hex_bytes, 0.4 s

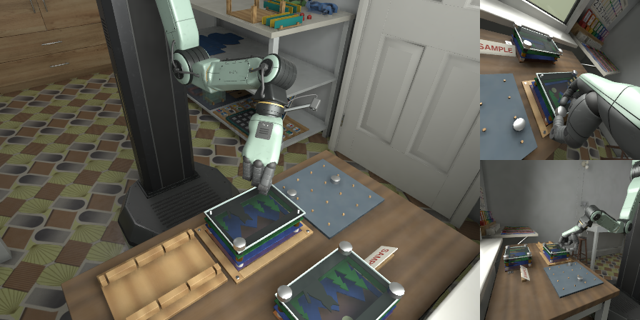R 67 514 570, 0 100 0, -30 0 -95, 13, tips 22 34 129, 24 79 131, 8 54 84, -13 51 75. Base. Camera 1304, 0 61 79, 100 -1 0

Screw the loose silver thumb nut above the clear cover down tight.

800800800800800800F2075B8437FA89C7AD7FC800800800800800800800800800
